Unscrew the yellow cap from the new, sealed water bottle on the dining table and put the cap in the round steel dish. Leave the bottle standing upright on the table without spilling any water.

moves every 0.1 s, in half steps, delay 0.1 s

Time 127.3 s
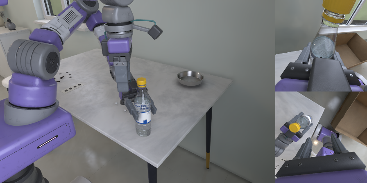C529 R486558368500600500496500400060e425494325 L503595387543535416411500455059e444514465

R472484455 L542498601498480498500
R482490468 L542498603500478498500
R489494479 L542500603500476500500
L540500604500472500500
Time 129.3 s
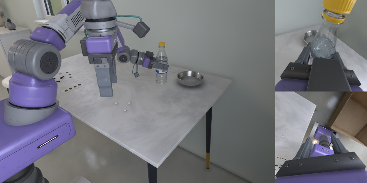C529 R479554356500600500496500400060e417488314 L534594493593534511512500401059e453510458

L508500574500464500500
L503506566500468500500
L503514554500474500500e525520495
L501528536500482502500e528528496
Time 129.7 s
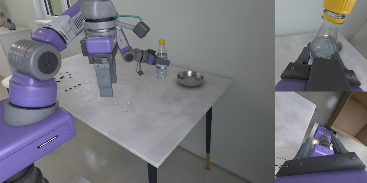C529 R479554356500600500496500400060e417488314 L536594510587534535537500407059e458512457

L502536516500490500500e524532499
L499532504500496500500e518526500
L500518498e514514496
L500508498
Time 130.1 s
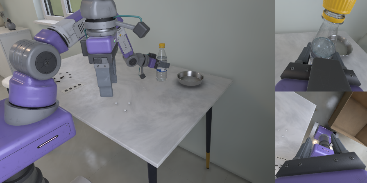C529 R479554356500600500496500400060e417487314 L536601515584534543545500411059e463519456

L500502498
hold
hold
L500500500500500500535
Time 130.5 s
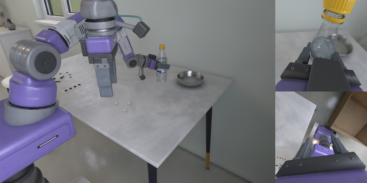C529 R479554356500600500496500400060e417488314 L536603515584534543546500411059e464520456

hold
hold
hold
hold
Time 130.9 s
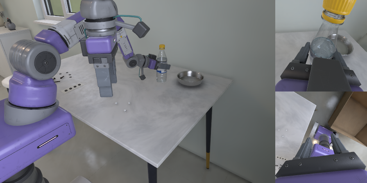C529 R479554356500600500496500400060e417487314 L536602515584534543546500411076e464520456

hold
L495500497
L489496493
L476490489
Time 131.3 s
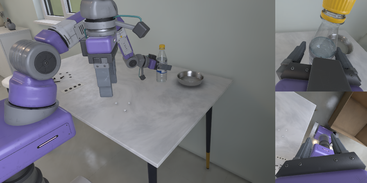C529 R479554356500600500496500400060e417488314 L536603515584534543545500411094e464520456

L461484481
L446478473
L435470466498500502500
L439458470495500509500
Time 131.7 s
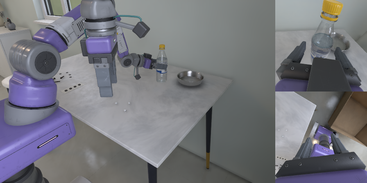C529 R479554356500600500496500400060e417488314 L527599511584534543546500411094e461513455

L455440478491500519500
L480430489486502528500
L506428499482502533500
L517434506482502533500
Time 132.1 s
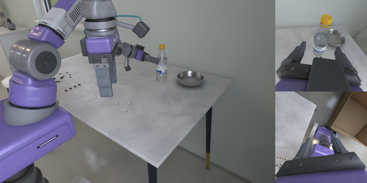C529 R479554356500600500496500400060e417488314 L518587505579547540545500411094e455495446

L513446508488500528500
L509456509491498521500
L511462507491500519500
L513462506491500519500
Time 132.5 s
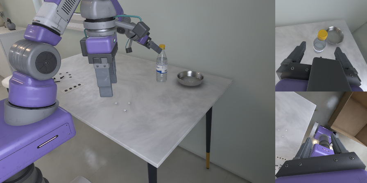C529 R479554356500600500496500400060e417488314 L521575507567566534545500411094e451486439

L511458507489500522500e527498476
L513452504487500524500e535504477
L513454504485498526500
L514468510487498526500
